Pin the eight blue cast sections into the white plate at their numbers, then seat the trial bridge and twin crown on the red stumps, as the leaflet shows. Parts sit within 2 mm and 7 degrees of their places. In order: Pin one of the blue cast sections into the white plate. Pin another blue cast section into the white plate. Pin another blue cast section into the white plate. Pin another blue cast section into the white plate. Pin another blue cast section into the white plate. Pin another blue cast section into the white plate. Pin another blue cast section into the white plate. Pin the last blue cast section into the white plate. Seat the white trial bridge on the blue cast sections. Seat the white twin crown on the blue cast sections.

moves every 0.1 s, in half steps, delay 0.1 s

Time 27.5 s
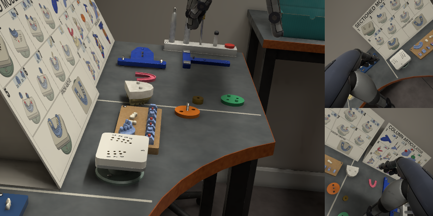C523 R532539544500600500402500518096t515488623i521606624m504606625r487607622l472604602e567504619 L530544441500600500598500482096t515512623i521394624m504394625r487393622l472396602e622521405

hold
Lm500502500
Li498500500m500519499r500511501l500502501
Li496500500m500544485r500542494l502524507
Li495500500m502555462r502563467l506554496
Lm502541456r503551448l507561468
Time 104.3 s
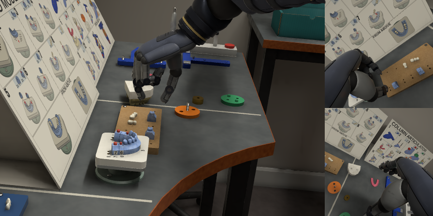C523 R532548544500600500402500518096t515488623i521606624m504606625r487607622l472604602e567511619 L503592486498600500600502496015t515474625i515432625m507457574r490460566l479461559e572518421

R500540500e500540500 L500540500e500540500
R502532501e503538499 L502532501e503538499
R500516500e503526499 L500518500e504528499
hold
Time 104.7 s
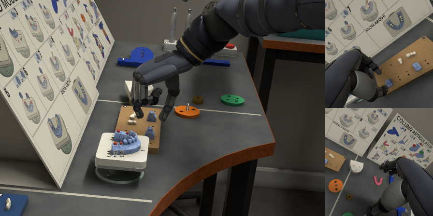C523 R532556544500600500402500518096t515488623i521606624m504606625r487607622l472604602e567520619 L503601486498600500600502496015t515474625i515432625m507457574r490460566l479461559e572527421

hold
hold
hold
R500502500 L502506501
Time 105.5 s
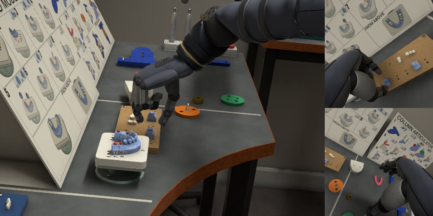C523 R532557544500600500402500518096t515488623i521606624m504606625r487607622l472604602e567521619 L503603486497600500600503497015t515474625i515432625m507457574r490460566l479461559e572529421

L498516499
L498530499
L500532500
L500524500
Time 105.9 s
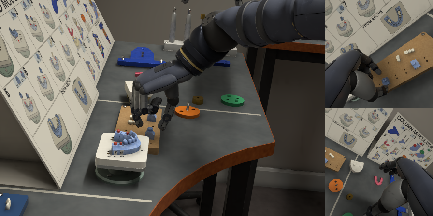C523 R532557544500600500402500518096t515488623i521606624m504606625r487607622l472604602e567521619 L503606486498600500600502497015t515474625i515432625m507457574r490460566l479461559e571530422

L500516500
L500510500
hold
hold
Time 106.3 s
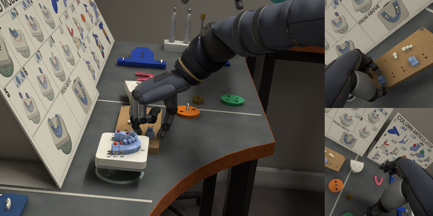C523 R532557544500600500402500518096t515488623i521606624m504606625r487607622l472604602e567521619 L503610486497600500600503497015t515474625i515432625m507457574r490460566l479461559e570531422

hold
Lt500494500i500505500
hold
Lt500494500i501506500
Lt500499499i501506500
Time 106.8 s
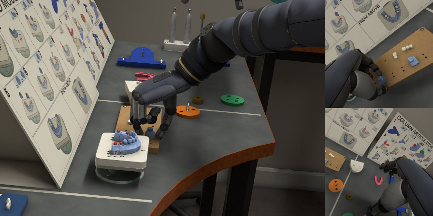C523 R532557544500600500402500518096t515488623i521606624m504606625r487607622l472604602e567521619 L503610486497600500600503497010t515472625i515436626m507457574r490460566l479461559e570531422

Li501506500
L500502500i500506500
Li501507500
Lt501496499i501505498
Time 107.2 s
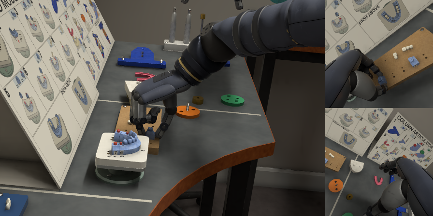C523 R532557544500600500402500518096t515488623i521606624m504606625r487607622l472604602e567521619 L503610486497600500600503497008t515471624i515440626m507457574r490460566l479461559e570531422

Lt501492498i502508496m500500497r500500497l500500498
hold
Lt500492499i501509498m500500497r500500497l501500497
Lm500500497r500500497
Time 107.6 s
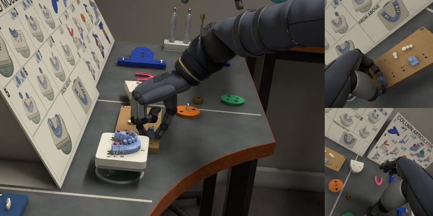C523 R532557544500600500402500518096t515488623i521606624m504606625r487607622l472604602e567521619 L503610486497600500600503497006t515470624i516441625m507456571r490460563l479461557e570531422

Li501509498m500500497l501500498
Lm500500497r500500497l500500498
hold
L500502500t501493498m500500497r500499498l500499498
L500500500
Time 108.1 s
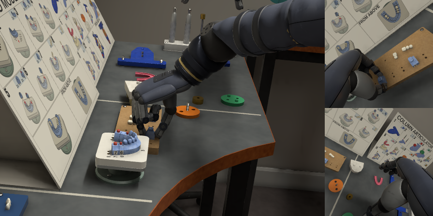C523 R532557544500600500402500518096t515488623i521606624m504606625r487607622l472604602e567521619 L503610486497600500600503497006t515470624i516441626m507456568r490460560l479461554e570531422

L500494500
L500482500m500499499r500499498l500499499
L500470500
L500460500
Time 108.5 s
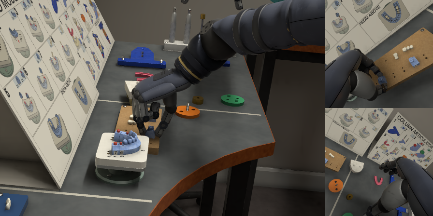C523 R532557544500600500402500518096t515488623i521606624m504606625r487607622l472604602e567521619 L503608486498600500600502497006t515470624i516441626m507456565r490459559l479459553e570530422

L500458500
L500462500
L500474500
L499488502
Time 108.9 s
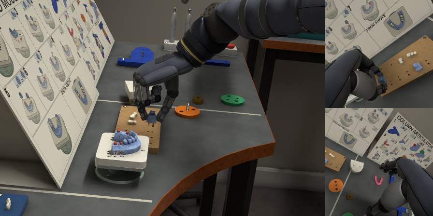C523 R532557544500600500402500518096t515488623i521606624m504606625r487607622l472604602e567521619 L503600486497600500600503497007t515470624i516441626m507455565r490458557l478459552e573528421

hold
L500500500
hold
L499488497500508500500
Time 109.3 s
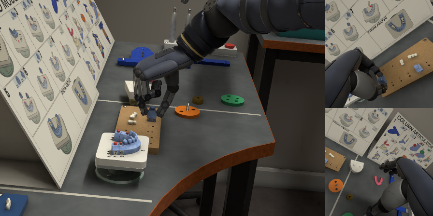C523 R532557544500600500402500518096t515488623i521606624m504606625r487607622l472604602e567521619 L503599486497600500600503497007t515470624i516441626m507455565r490458557l478459552e573527421

L497468495500518500500
L493460483501532498500
L483464467501544498500
L474476454501550498500
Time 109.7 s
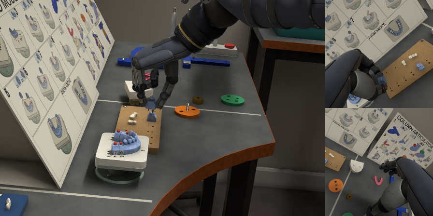C523 R532557544500600500402500518096t515488623i521606624m504606625r487607622l472604602e567521619 L502592484498600500598502480007t515470624i516441626m507455565r490458557l478459552e577528419

L471490451499552497500
L471498451499554497500
L474500454498556499500
L476500455498556499500
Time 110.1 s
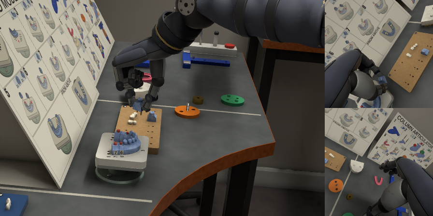C523 R532557544500600500402500518096t515488623i521606624m504606625r487607622l472604602e567521619 L496590473500600500583500445007t515470624i516441626m507455565r490458557l478459552e580536413

L476500457498554499500
L474500456498554499500
L473500454498556499500
L471500451498556499500t502491498i501507498r499499500
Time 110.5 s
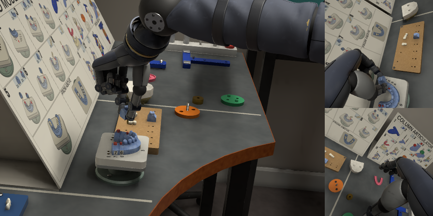C523 R532557544500600500402500518096t515488623i521606624m504606625r487607622l472604602e567521619 L491590464501600499555499417007t515470624i516441626m507455565r490458557l478459552e576540414

L470500449497554501500
L473504452499548502500
L480514456500540500500
L491522470498526499500
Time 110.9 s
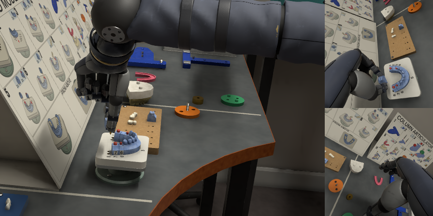C523 R532557544500600500402500518096t515488623i521606624m504606625r487607622l472604602e567521619 L485591453500600499521499402006t516470624i516441626m507455565r490458557l478459552e566540421

L500524485497512501500
L507522498
L508518500500502500500
L504512501
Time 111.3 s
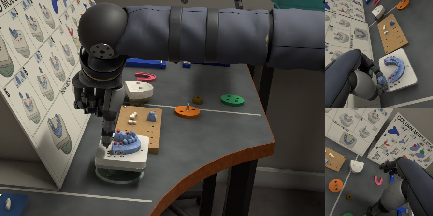C523 R532557544500600500402500518096t515488623i521606624m504606625r487607622l472604602e567521619 L485596450500600498513498401006t516470624i516441626m507455565r489458558l478459552e562543423

hold
hold
hold
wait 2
L500500500498504499500t500492498
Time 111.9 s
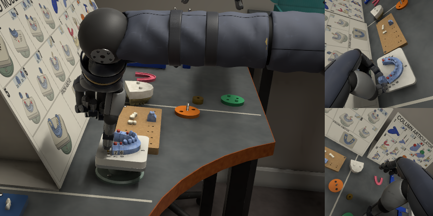C523 R532557544500600500402500518096t515488623i521606624m504606625r487607622l472604602e567521619 L485597450500600498512498401006t516470624i516441626m507455565r489458558l478459552e562543423

L503502499498506499500
L503504499
L503506499
L500506500
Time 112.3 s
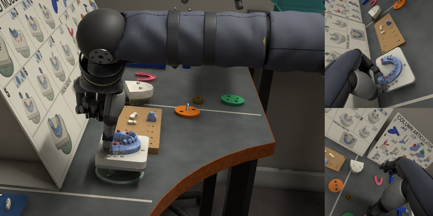C523 R532557544500600500402500518096t515488623i521606624m504606625r487607622l472604602e567521619 L485598450500600497509497400006t515470624i516441626m507455565r489458558l478459552e562543423

L500508500
L500508500
L500508500
L500508500
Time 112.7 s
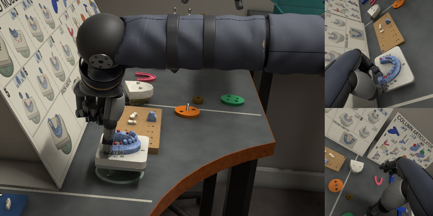C523 R532557544500600500402500518096t515488623i521606624m504606625r487607622l472604602e567521619 L485599450500600497509497400006t515470624i516441626m507455565r489458558l478459552e562544423

hold
L500504500
L500502500
hold
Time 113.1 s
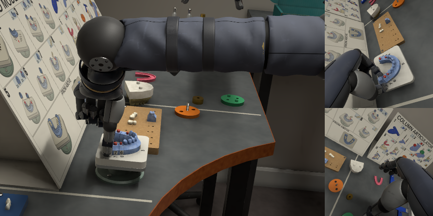C523 R532557544500600500402500518096t515488623i521606624m504606625r487607622l472604602e567521619 L485600450500600497509497400006t515470624i516441626m507455565r489458558l478459552e561544423

hold
Lt500496499i500504499
Lt499500500i500501500
Lt500502500i500498500
Lt500503500i500497500
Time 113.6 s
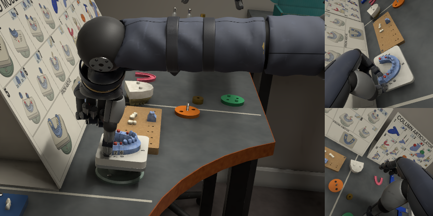C523 R532557544500600500402500518096t515488623i521606624m504606625r487607622l472604602e567521619 L485600450500600497509497400007t515470624i516441626m507455565r489458558l478459552e561544423

Lt501503500i500495500
Lt500505500i499490500m500500502r500500502l500500502
Lt500503500i499490500r500500503l500500503
Lt499500500i499491499m500502505r500500504l500500503
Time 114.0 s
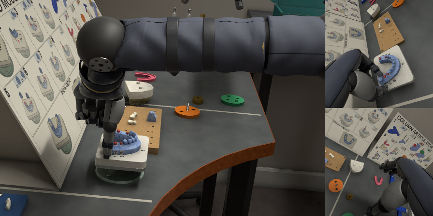C523 R532557544500600500402500518096t515488623i521606624m504606625r487607622l472604602e567521619 L485600450500600497509497400013t515474625i516438626m507455565r490458558l478459553e561544423

Lt500498500i499494499m500502505r500502505l501502503
Lm499500503l501502503
Lm499499504r500502503l501501503
Li500500501m500500502r500500502
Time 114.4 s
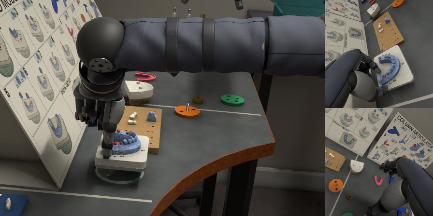C523 R532557544500600500402500518096t515488623i521606624m504606625r487607622l472604602e567521619 L485600450500600497509497400016t515474625i515429625m507457571r490459564l479461557e561544423

Lm500500502l500500502
Li500502501m500500502r500500501
Li500502500
L500494500i500503500
L500480500i500503500
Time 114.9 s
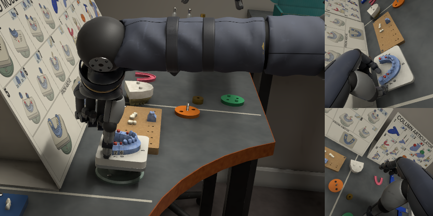C523 R532557544500600500402500518096t515488623i521606624m504606625r487607622l472604602e567521619 L485600450500600497509497400016t515474625i515429626m506457574r490460566l478461560e561544423

L503464505500498500500
L504450514500494500500
L511456531500482500500
L520476557500468500500
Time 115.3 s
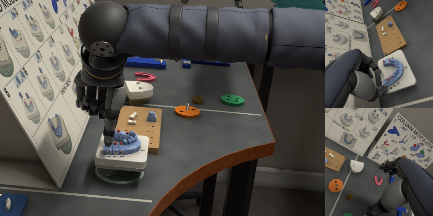C523 R532557544500600500402500518096t515488623i521606624m504606625r487607622l472604602e567521619 L486594451500600497511497401015t515474625i515432626m506457574r490460566l478461560e562542423

L526494571502456501500
L527500575502450501500
L525500575502448501500
L524500572503446503500
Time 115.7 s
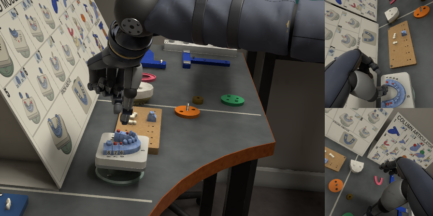C523 R532557544500600500402500518096t515488623i521606624m504606625r487607622l472604602e567521619 L490591465501600497540497408015t515474625i515432626m506457574r490460566l478461560e571539418

L523500568503446503500e523482493
L523500566504446501500e513470504
L523500566502446501500e505450518
L523500566502444501500e497434535
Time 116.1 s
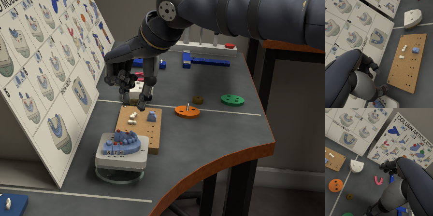C523 R532557544500600500402500518096t515488623i521606624m504606625r487607622l472604602e567521619 L495591479500600499572499430015t515474625i515432626m506457574r490460566l478461560e576534417

L523500568501444503500e490422551
L524500570501446503500
L525510573502448501500e469434574
L524526570502448501500e451468569
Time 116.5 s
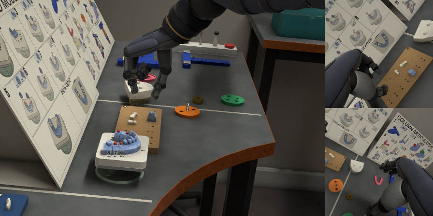C523 R532557544500600500402500518096t515488623i521606624m504606625r487607622l472604602e567521619 L500591494499600499593501463015t515474625i515432626m506457574r490460566l478461560e574519427

L518540558501456503500e442502551
L510544535501470503500e449524530
L505542516502484501500e463530511
L503532505e477528499
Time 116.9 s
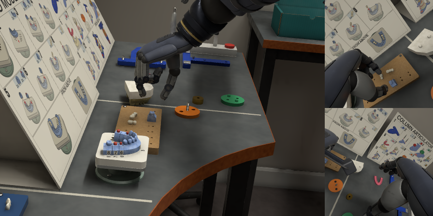C523 R532557544500600500402500518096t515488623i521606624m504606625r487607622l472604602e567521619 L504598506498600499600502493015t515474625i515432626m506457574r490460566l478461560e563517438

L502520501e487520494
hold
hold
hold
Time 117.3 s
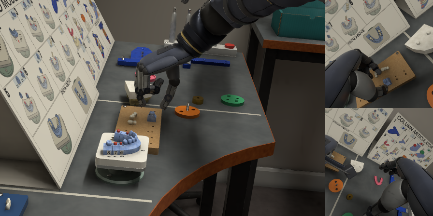C523 R532557544500600500402500518096t515488623i521606624m504606625r487607622l472604602e567521619 L504603506498600500600502495015t515474625i515432626m506457574r490460566l478461560e560521438

L498514499500498500500
L498530499
L500532500
L500524500
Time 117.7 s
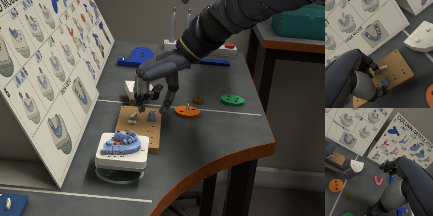C523 R532557544500600500402500518096t515488623i521606624m504606625r487607622l472604602e567521619 L504607506498600500600502496015t515474625i515432626m506457574r490460566l478461560e558522439

L500516500
L500508500
L500504500
hold
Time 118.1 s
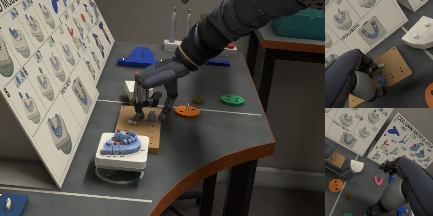C523 R532557544500600500402500518096t515488623i521606624m504606625r487607622l472604602e567521619 L504610506498600500600502496015t515474625i515432626m506457574r490460566l478461560e557524439

hold
Lt500495500i500506500
hold
L502500501t500495500i501507500
Lt500495500i501507500
Lt500495500i501506500
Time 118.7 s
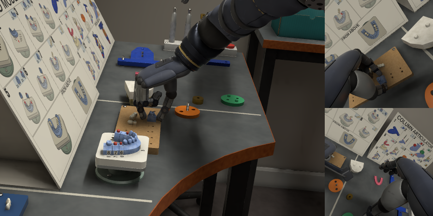C523 R532557544500600500402500518096t515488623i521606624m504606625r487607622l472604602e567521619 L504610506498600500600502496008t515470625i515437626m506457574r490460566l478461560e557524439

Lt500497499i500504499
Lt501493498i501508497m500500498r500500498l501500498
Lt501492497i501508497m500500497r500500497
Lt501490497i502509497l501500497
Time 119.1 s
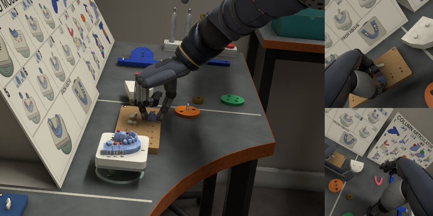C523 R532557544500600500402500518096t515488623i521606624m504606625r487607622l472604602e567521619 L504610506498600500600502496006t515469625i515440626m506457574r490460566l479461559e557524439

Lm500500497r500500497
Lm500500497r500500497l501500497
hold
Lm500500497r500500497l500500498
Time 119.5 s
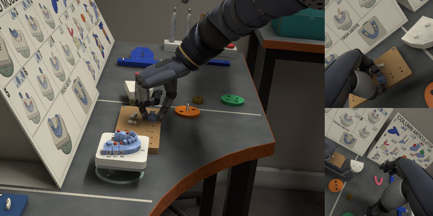C523 R532557544500600500402500518096t515488623i521606624m504606625r487607622l472604602e567521619 L504610506498600500600502496005t515469624i516440626m506456570r490460562l479461556e557524439

L500500500
L500498500t501491498m500500497r500499498l500499498
L500492500
L502482501m500499497
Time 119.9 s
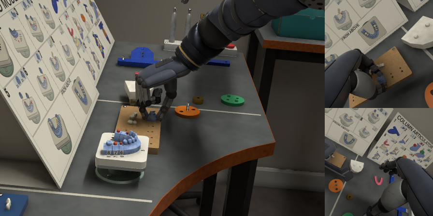C523 R532557544500600500402500518096t515488623i521606624m504606625r487607622l472604602e567521619 L504610506498600500600502496005t515469624i516440626m506456567r490460559l479460553e557524439

L502470501r500499499l500499499
L500460500
L500458500
L500462500r500499499
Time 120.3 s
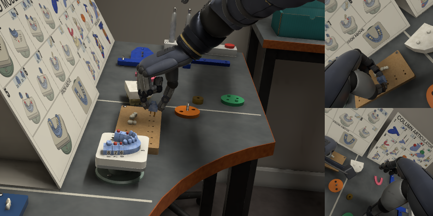C523 R532557544500600500402500518096t515488623i521606624m504606625r487607622l472604602e567521619 L504603506498600500600502496006t515469625i516440626m506455564r490459558l478459552e559521438

L500474500
L500488500
hold
hold
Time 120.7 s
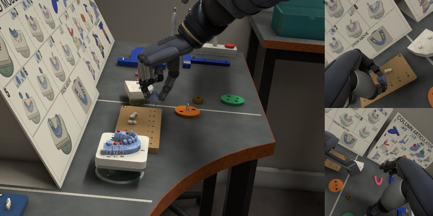C523 R532557544500600500402500518096t515488623i521606624m504606625r487607622l472604602e567521619 L504598506498600500600502496006t515469625i516440626m506455564r490458557l478459552e562519438

L497476495500488500500
L494456486500472500500e511484505
L485456468500458500500e505500497
L476474450501450498500e497508495
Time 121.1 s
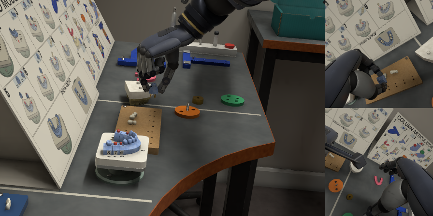C523 R532557544500600500402500518096t515488623i521606624m504606625r487607622l472604602e567521619 L503593504498600500600502510006t515469625i516440626m506455564r490458557l478459552e563517438

L472490441501446498500e495502503
L472498441498444499500e492496512
L475500446498444499500
L476498450498444499500e483506514
